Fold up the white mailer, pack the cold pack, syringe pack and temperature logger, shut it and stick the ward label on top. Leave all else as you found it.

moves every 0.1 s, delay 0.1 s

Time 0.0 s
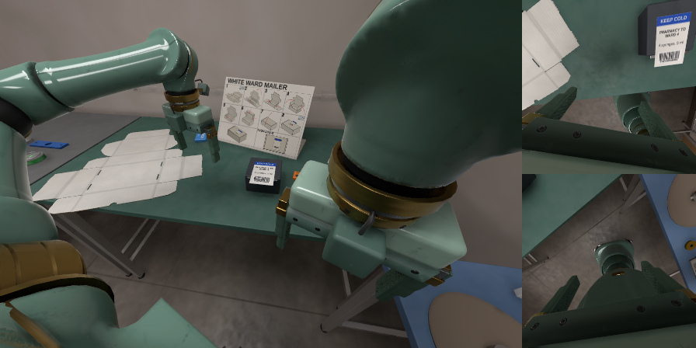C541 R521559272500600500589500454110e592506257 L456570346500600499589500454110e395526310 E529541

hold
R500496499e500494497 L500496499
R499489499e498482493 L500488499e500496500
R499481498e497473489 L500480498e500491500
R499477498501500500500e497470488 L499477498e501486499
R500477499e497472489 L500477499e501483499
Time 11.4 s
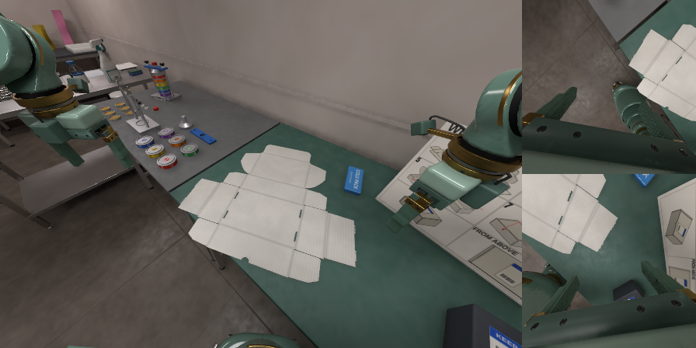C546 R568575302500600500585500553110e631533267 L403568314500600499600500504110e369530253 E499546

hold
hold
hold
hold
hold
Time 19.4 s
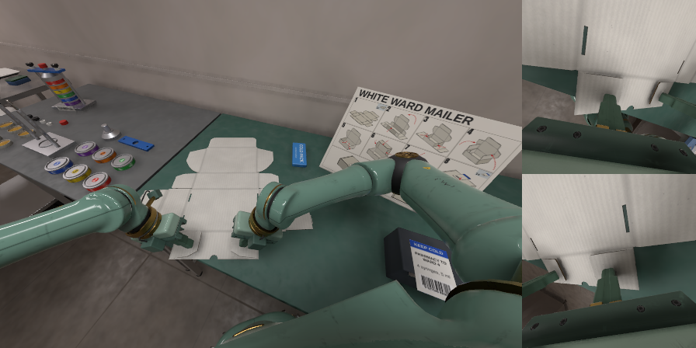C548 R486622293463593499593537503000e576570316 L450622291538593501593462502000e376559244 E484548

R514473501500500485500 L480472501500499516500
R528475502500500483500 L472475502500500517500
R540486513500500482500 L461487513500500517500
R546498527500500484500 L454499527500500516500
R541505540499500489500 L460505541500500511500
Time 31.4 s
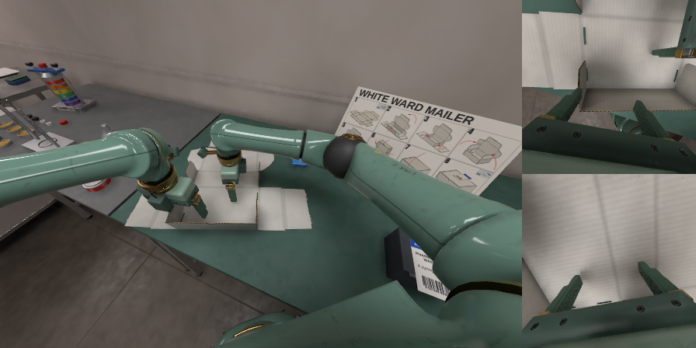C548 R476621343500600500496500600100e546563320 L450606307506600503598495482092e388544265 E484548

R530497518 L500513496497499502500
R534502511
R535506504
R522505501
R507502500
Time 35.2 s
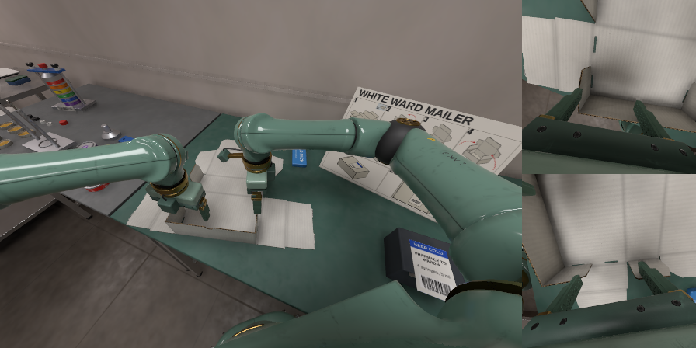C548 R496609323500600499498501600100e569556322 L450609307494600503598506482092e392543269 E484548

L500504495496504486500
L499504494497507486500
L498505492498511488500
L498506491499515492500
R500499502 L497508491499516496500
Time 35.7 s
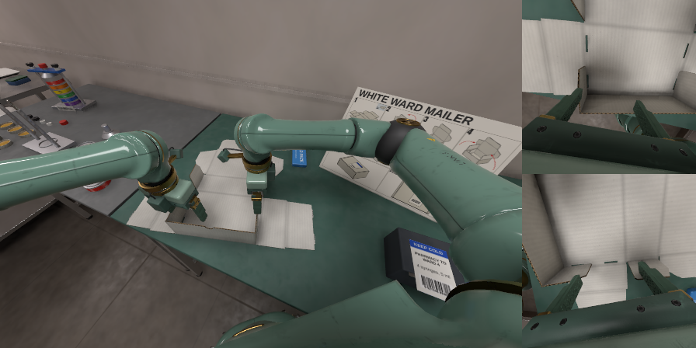C548 R496609323500600499498501600100e569556322 L449607306509600501595491470092e387546263 E484548

R502489510501502500500 L498509492499512499500
R504480520501504500500 L499510494499507502500
R508485532500504500500 L499511495499503503500
R510497540500504500500 L500510496499501503500
R508511536500504500500 L500510497499500503500
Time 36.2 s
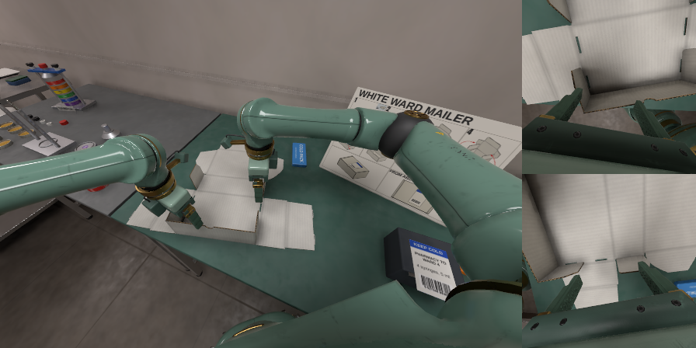C548 R498603332500600500502500600100e570552323 L449608304506600501587495452092e386547263 E484548

R506524526500504500500 L500511498499499503500
R504538514501504500500
R501544505501504500500 L500512499500499502500
R500529501
R500510500
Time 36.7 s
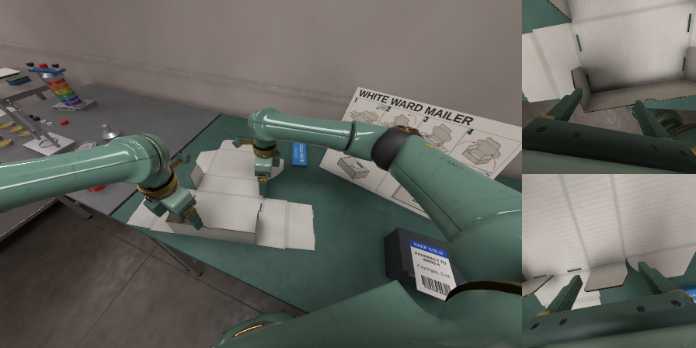C548 R500618344500600500510500600100e570561321 L449608303504600500587496452092e387546264 E484548

R500502500
hold
hold
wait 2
R501500501
hold
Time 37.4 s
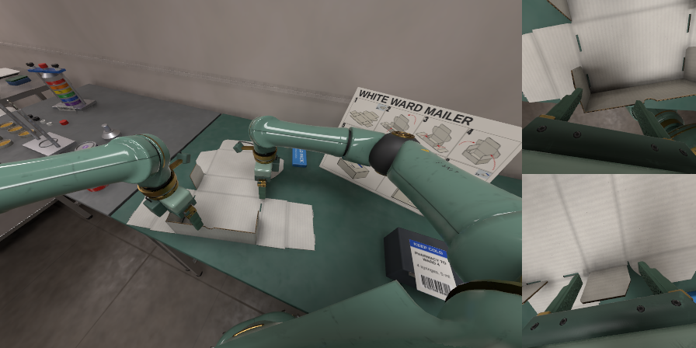C548 R500620344500600500510500599100e570562321 L449608303504600500587496452092e387546264 E484548

hold
hold
R499503493500501500500 L500513499
R499504487500502500500 L500514499
R499500488 L500514498
R499495492e501501500
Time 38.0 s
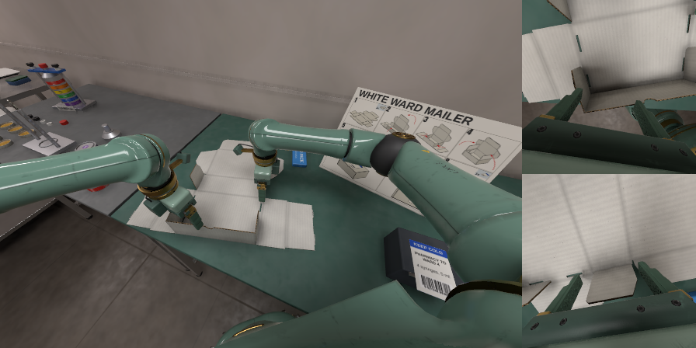C548 R500621341500600500512500599100e571563321 L449608304504600500587496452092e387546264 E484548

R499491494
R499487493
R498483489
R497481484
R495481479
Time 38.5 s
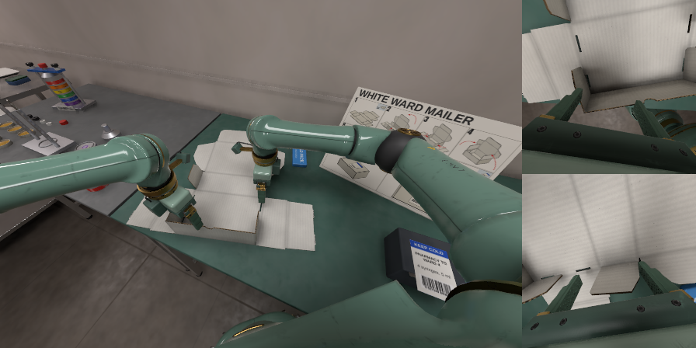C548 R500615337500600501512499599101e572560321 L449608303504600500587496451092e387546264 E484548

R495483477
R495487474 L499514499
R495491472
R495496470
R495500471
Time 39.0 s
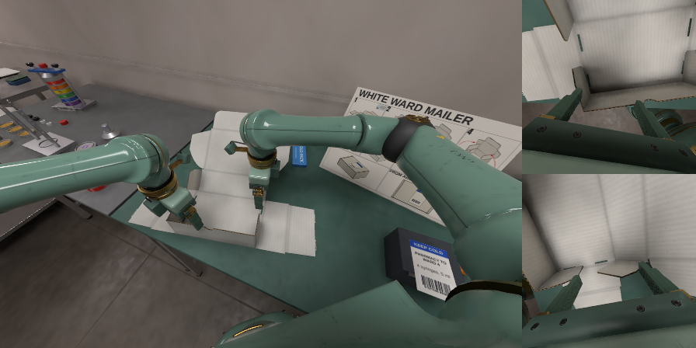C548 R499607325500600502512498599101e572554323 L449608303505600499587495451092e387546264 E484548

R496504475
R497507481
R498510487
R499513492
R500513496
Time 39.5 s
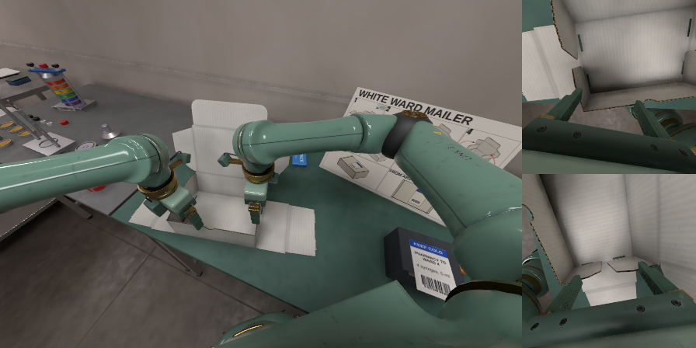C548 R497606314500600504512497599100e569553324 L449608304505600500587496451092e387546264 E484548

hold
hold
hold
R503507496495502500500
R504504493495503500500
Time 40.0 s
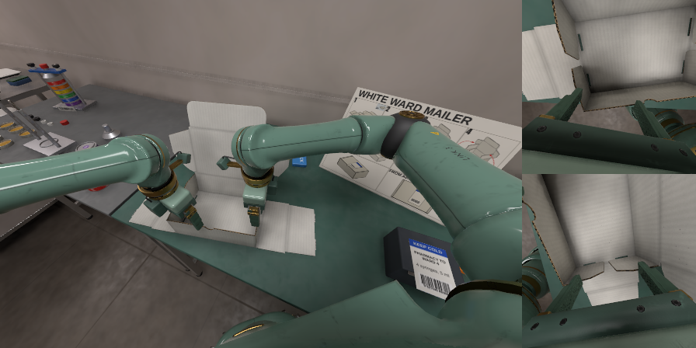C548 R497606314500600505512496599100e569553324 L449608304505600500587496451092e387546264 E484548

R502507493495502500500 L499514500500499503500
R500510494 L499514499
hold
R501509499
hold
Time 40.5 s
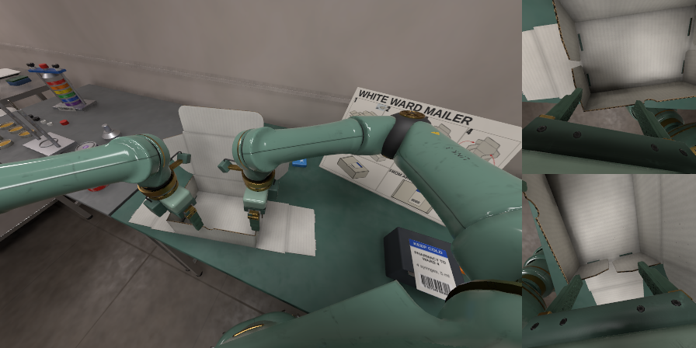C548 R497607311500600502515498599099e569553324 L449608303505600499587496451092e387546264 E484548

hold
L499508498
L499502497
R501509500 L499492497
R501509500 L496483499500498502500
L479485508500495501500
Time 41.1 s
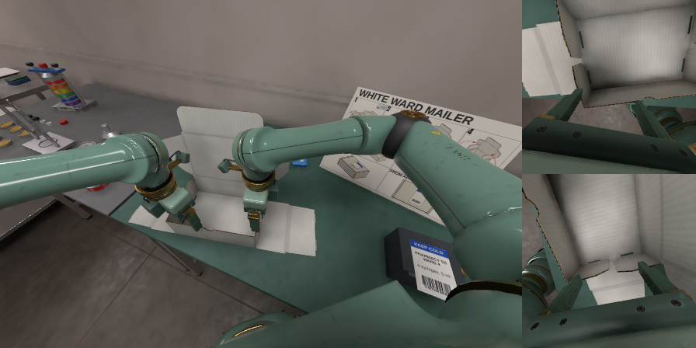C548 R498607310500600501515499599100e570552323 L449605302503600500588497452092e387544264 E484548

L461492517500491501500
L453496521500489501500
L453497522500489502500
L454500522500490502500
L455504522501491501500
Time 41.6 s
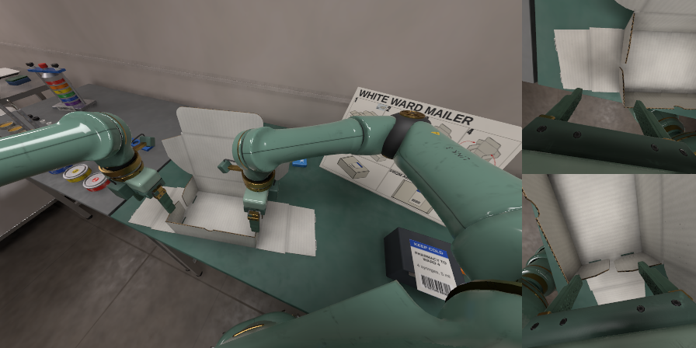C548 R498607310500600501515499599100e570553323 L427601310501600500595499468092e381540257 E484548

L457512522501493501500
L459520522500494501500
L460525522500495501500
L462527522501495501500
L462528522501496502500
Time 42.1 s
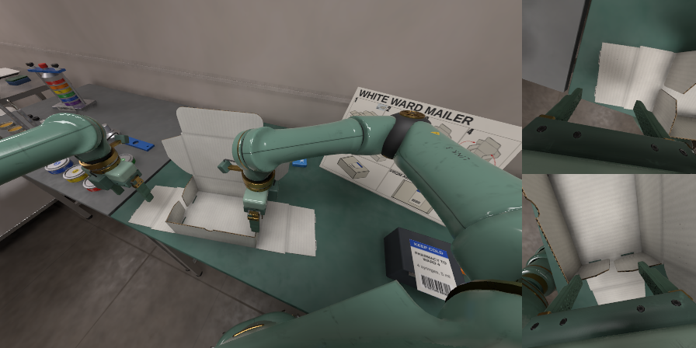C548 R498607310500600501515499599100e570553323 L403610321500600500598500480092e380545254 E484548

L465526520501496502500
L478517512
L493507505
hold
hold
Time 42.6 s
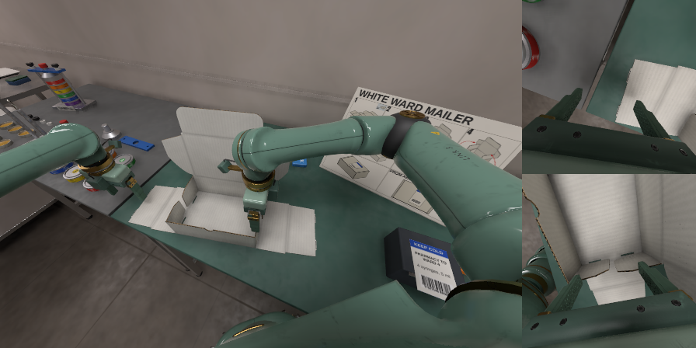C548 R498607310500600501515499599100e570552323 L391619327498600500599502484092e382551257 E484548

hold
hold
L500501502
hold
L501501502
hold
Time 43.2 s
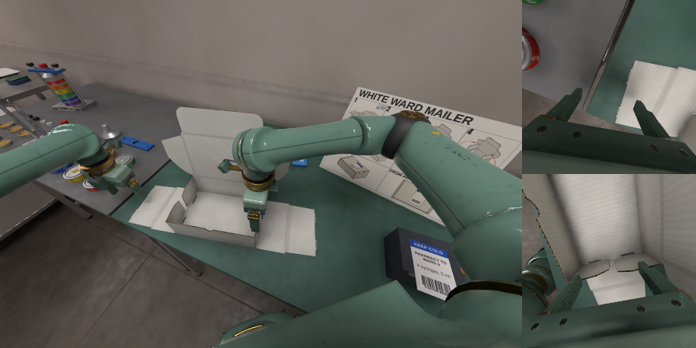C548 R497607310500600501515499599100e570553323 L391619327498600500599502484092e383551257 E484548

hold
hold
R501508500 L500503499500500500460
R501508499 L499507498500499500460
R501507499 L499510498500499500460
R500507498 L500512500500500500470
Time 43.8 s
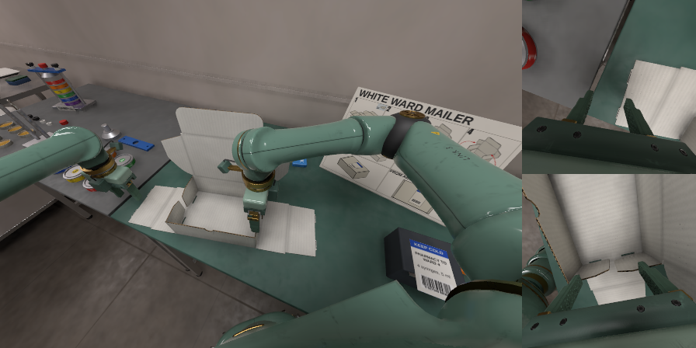C548 R497607309500600500515500599100e570552323 L391621327498600500599502485046e383552257 E484548

L500512501
L500511500
L500510500
L501509500
L501506500
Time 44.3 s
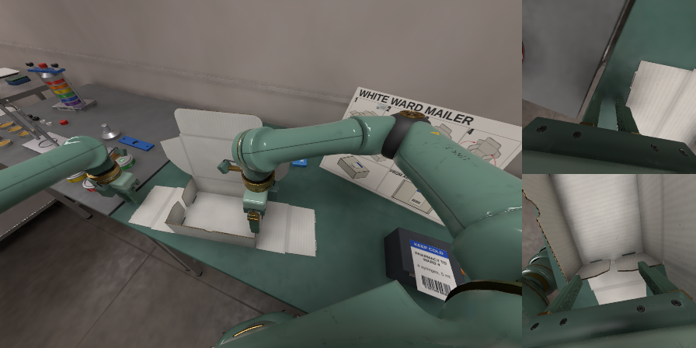C548 R497607309500600500515500599100e569553323 L391627326498600500599502485026e383555257 E484548

hold
hold
L503501499
L506500498
L507500498
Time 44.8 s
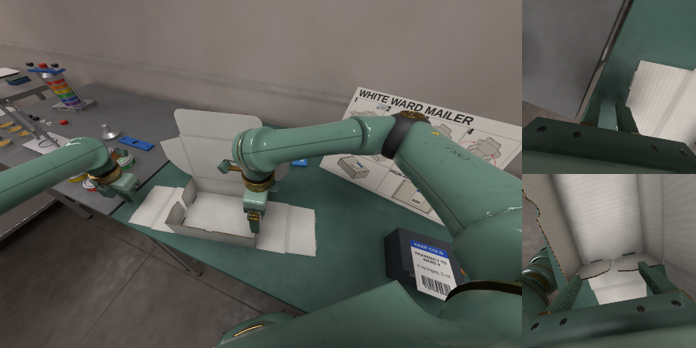C548 R497607309500600499515501599100e569553323 L392627326498600500599502485025e384555257 E484548

L506500499
L503499500
L503498500
L503496500
L503493500
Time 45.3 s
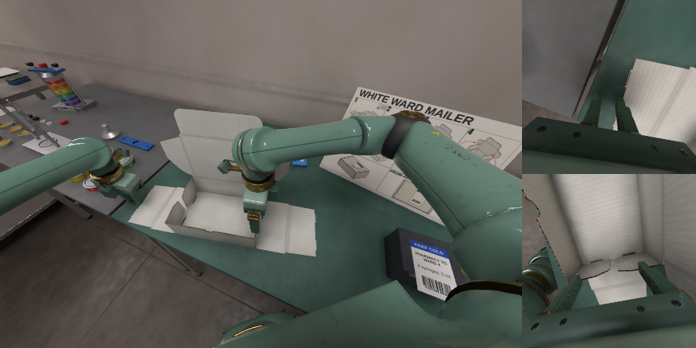C548 R497607309500600499515501599100e570552323 L393627326497600501599503485025e383555257 E484548

L504488499499500498500
L506484499499500496500
L510481498499500494500
L514479498499500491500
L519481497498500487500
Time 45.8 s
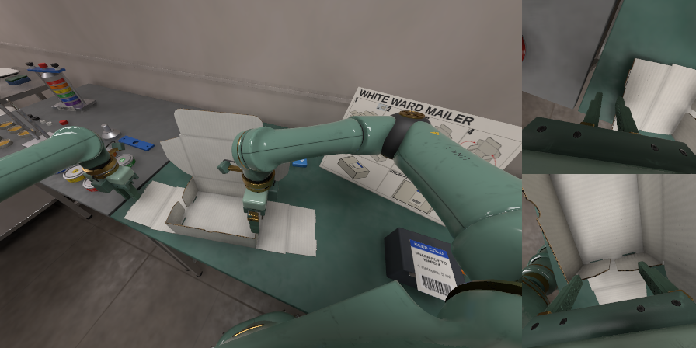C548 R497607309500600499515501599100e570553323 L395619325503600500599497485025e382552256 E484548

L522484497497500484500
L524489497497500483500
L524495496497500483500
L522505496497500484500
L519515497497501486500
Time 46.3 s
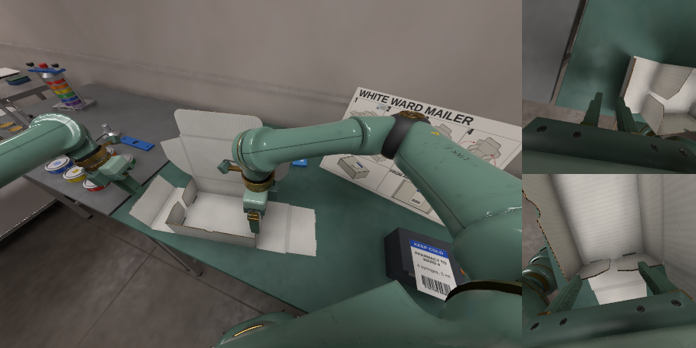C548 R497607309500600499515501599100e569553323 L405611324531595496594469486025e381551256 E484548

L513520499498500491500
L508522499499500496500
L505521499
L504515500
L507501499
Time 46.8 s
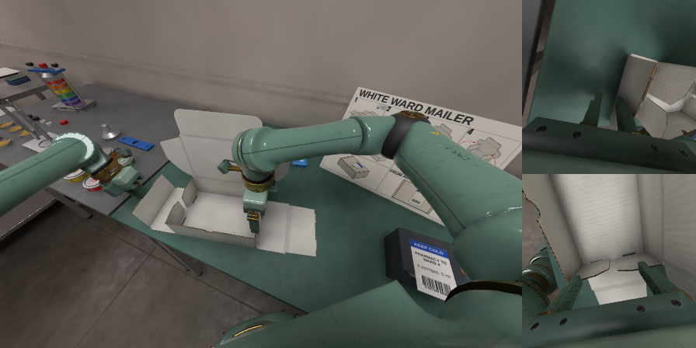C548 R497607309500600499515501599100e570553323 L411622323541591494590458486025e384559257 E484548

L510486499501500501500
L515477498503499501500
L520475498505497499500
L524476498508496498500
L528479498511495497500
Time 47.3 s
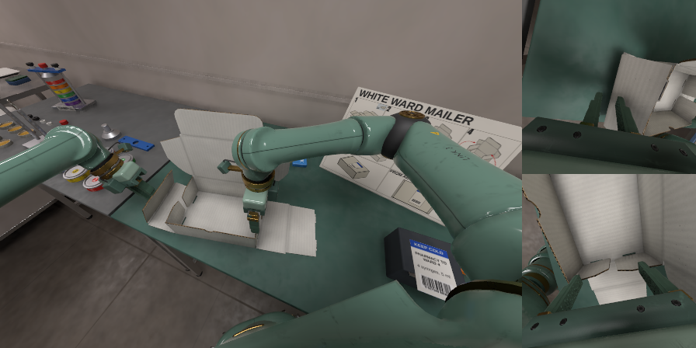C548 R497607309500600499515501599100e570553323 L417613323541591500590460487025e381555254 E484548

L530485497512495497500
L532490497512495497500
L532495497512495497500
L530500497512495498500
L526504498511495498500
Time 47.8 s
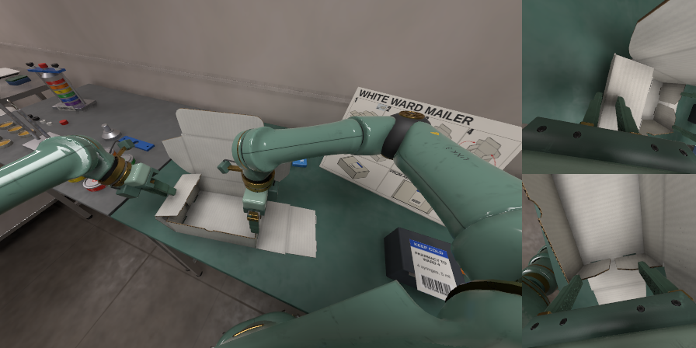C548 R497607309500600499515501599100e570553323 L433606322543587526590460486026e376556246 E484548

L520506499508496498500
L511505499504498499500
hold
hold
hold
L502506502501501505500
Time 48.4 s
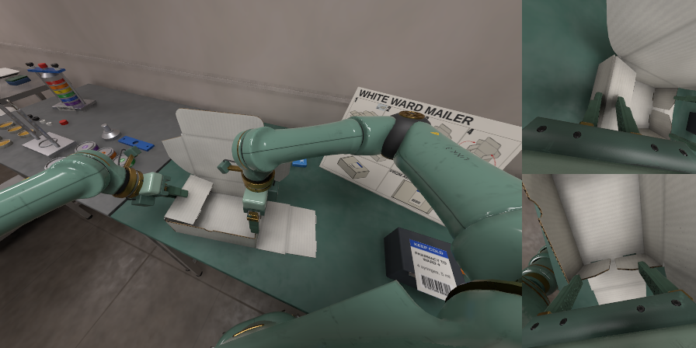C548 R497607309500600499515501599100e569553323 L440607321543583537590459487026e376559243 E484548

L504510504502502510500
L503514504502501514500
L500517502502500516500
L499518501503500515500
L500518501503500514500
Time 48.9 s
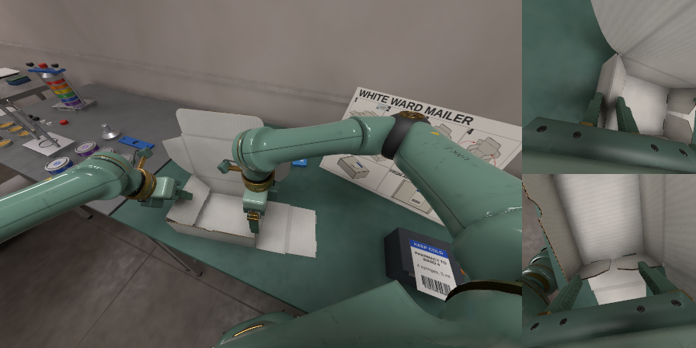C548 R497607309500600499515501599100e569553323 L442612322528588538596476484026e379559248 E484548

L499519501502499513500
L498518501501499511500
L498518500501500508500e507504508
L497516500501500506500
L495510501
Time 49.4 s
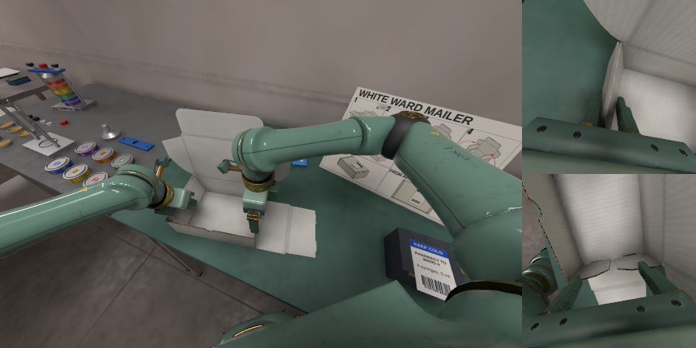C548 R497607309500600499515501599100e569553323 L442620322510590542599497484026e382562253 E484548

L493505502
L493502502
hold
hold
hold
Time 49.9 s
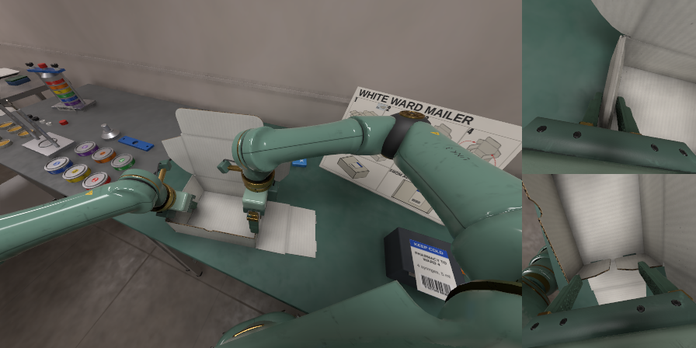C548 R497607309499600499515501599100e569553323 L441622322508590542599498484026e383562253 E484548

hold
L494502502500500502474
hold
L495503502
R499500501500500500500 L504500499500500499500
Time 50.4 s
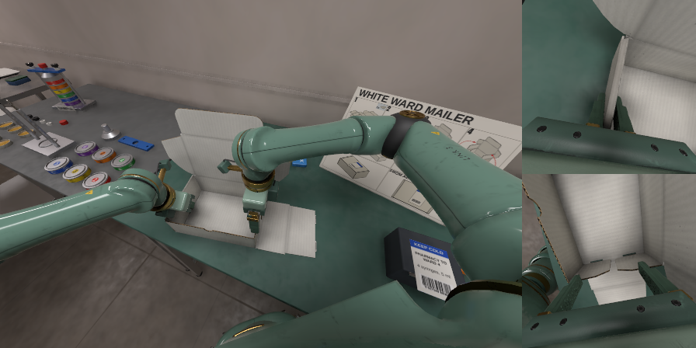C548 R497607309500600499515501599100e569552323 L440622322507591541599500484009e383562253 E484548

hold
L503500500
hold
R500500499
hold
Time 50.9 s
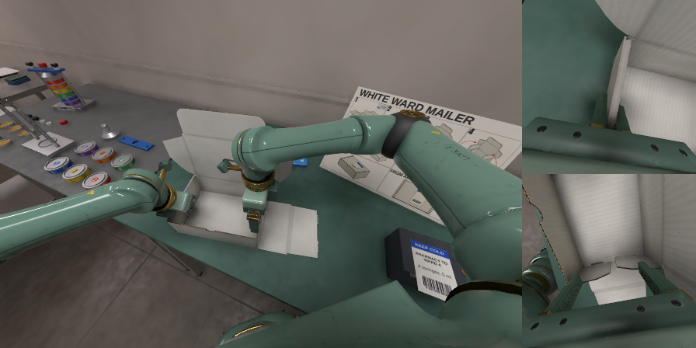C548 R497607309500600499515501599100e569552323 L441622322507591541599500483008e383562253 E484548

hold
L500502500500500499508
L500505499
L500509499500500499500
L500513499
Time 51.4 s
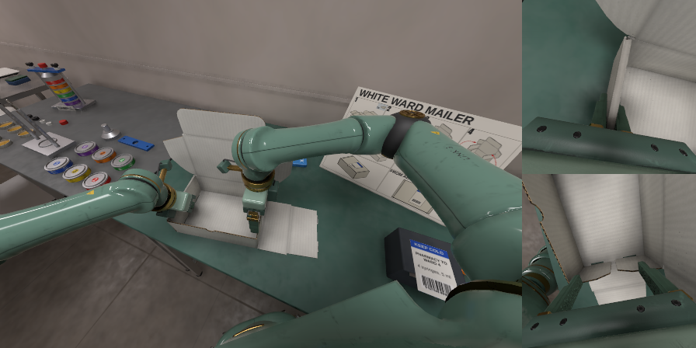C548 R497607309500600499515501599100e569552323 L441622322507591542599500483009e383562253 E484548

L500515499499500499508
L500516499
L500515499
L500513500
L500510500
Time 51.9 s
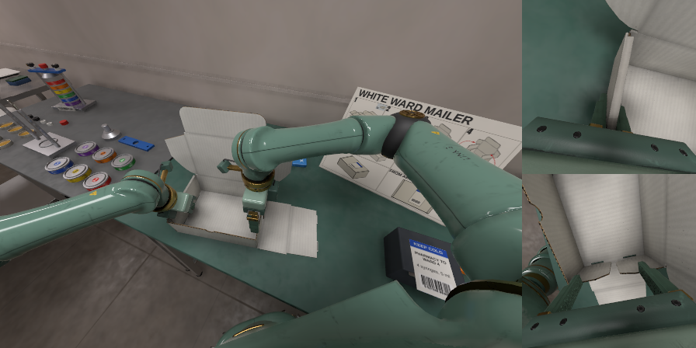C548 R497607309500600500515500599100e569552324 L441624322507591541599500484009e383563254 E484548

L500508500
L500507500
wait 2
L500504500501500499490
L500501500
hold
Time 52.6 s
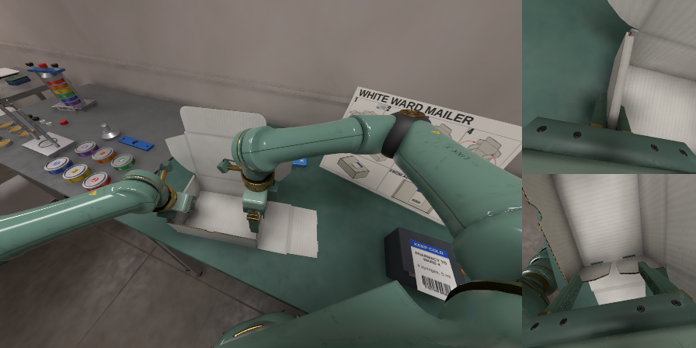C548 R497606309500600500515500599100e569552323 L441624322507591540599500484009e383563254 E484548

hold
hold
L500506500501500499508
L500510500
L500514500
L500516500
